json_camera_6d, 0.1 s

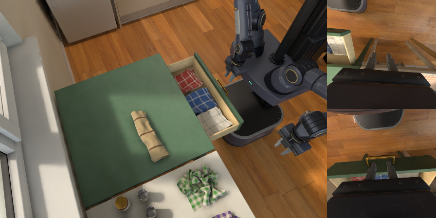R 361 -175 1287, -9 52 85, 41 80 -44, 30. L 485 162 959, -7 51 86, 41 80 -44, 30. Base. Camera 1867, -3 -48 -88
{"right": {"position": [0.361, -0.175, 1.287], "rotation": [0.908, -0.305, 0.286, 0.408, 0.798, -0.443], "gripper": 0.030}, "left": {"position": [0.485, 0.162, 0.959], "rotation": [0.911, -0.317, 0.264, 0.406, 0.802, -0.438], "gripper": 0.030}, "base": [0.000, 0.000, 0.000]}

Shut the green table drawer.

{"right": {"position": [0.371, -0.167, 1.320], "rotation": [0.909, -0.305, 0.285, 0.407, 0.798, -0.444], "gripper": 0.030}, "left": {"position": [0.485, 0.163, 0.959], "rotation": [0.911, -0.317, 0.264, 0.406, 0.802, -0.438], "gripper": 0.030}, "base": [0.000, 0.000, 0.000]}
